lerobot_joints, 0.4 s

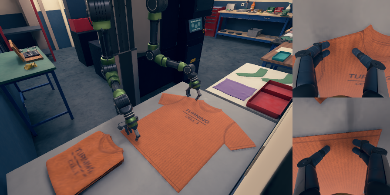R joints 19 -10 97 16 -50 156, 450 -321 32, 0 0 -100, -100 0 0, 56, tips 0 -37 145, 12 36 146, -12 36 146. L joints 13 -11 99 11 -49 163, 447 288 32, 0 0 -100, 100 0 0, 56, tips 0 37 145, 12 -37 146, -12 -37 146. Torso joints 742. Base. Camera 1000 -645 762, -64 51 -58, 64 77 -3
{"right_j1.pos": 18.6, "right_j2.pos": -9.7, "right_j3.pos": 97.2, "right_j4.pos": 15.7, "right_j5.pos": -50.0, "right_j6.pos": 155.5, "right_grip.pos": 44, "right_thumb_x.pos": 0.0, "right_thumb_y.pos": -36.9, "right_thumb_z.pos": 145.3, "right_index_x.pos": 11.5, "right_index_y.pos": 35.7, "right_index_z.pos": 146.2, "right_middle_x.pos": -11.5, "right_middle_y.pos": 35.7, "right_middle_z.pos": 146.2, "left_j1.pos": 12.9, "left_j2.pos": -11.3, "left_j3.pos": 98.8, "left_j4.pos": 10.9, "left_j5.pos": -48.8, "left_j6.pos": 162.8, "left_grip.pos": 44, "left_thumb_x.pos": 0.0, "left_thumb_y.pos": 36.6, "left_thumb_z.pos": 145.0, "left_index_x.pos": 11.5, "left_index_y.pos": -36.5, "left_index_z.pos": 146.3, "left_middle_x.pos": -11.5, "left_middle_y.pos": -36.5, "left_middle_z.pos": 146.3, "t1.pos": 741.9, "forward.pos": 0.0, "left.pos": 0.0, "turn_left.pos": 0.0}

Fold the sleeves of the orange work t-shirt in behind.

{"right_j1.pos": 19.2, "right_j2.pos": -9.7, "right_j3.pos": 95.6, "right_j4.pos": 16.5, "right_j5.pos": -48.4, "right_j6.pos": 154.2, "right_grip.pos": 47, "right_thumb_x.pos": 0.0, "right_thumb_y.pos": -39.0, "right_thumb_z.pos": 145.2, "right_index_x.pos": 11.5, "right_index_y.pos": 36.6, "right_index_z.pos": 146.3, "right_middle_x.pos": -11.5, "right_middle_y.pos": 36.6, "right_middle_z.pos": 146.3, "left_j1.pos": 12.0, "left_j2.pos": -11.2, "left_j3.pos": 97.1, "left_j4.pos": 10.7, "left_j5.pos": -47.2, "left_j6.pos": 163.5, "left_grip.pos": 47, "left_thumb_x.pos": 0.0, "left_thumb_y.pos": 39.0, "left_thumb_z.pos": 145.2, "left_index_x.pos": 11.5, "left_index_y.pos": -38.1, "left_index_z.pos": 146.3, "left_middle_x.pos": -11.5, "left_middle_y.pos": -38.2, "left_middle_z.pos": 146.3, "t1.pos": 741.9, "forward.pos": 0.0, "left.pos": -0.1, "turn_left.pos": 0.0}
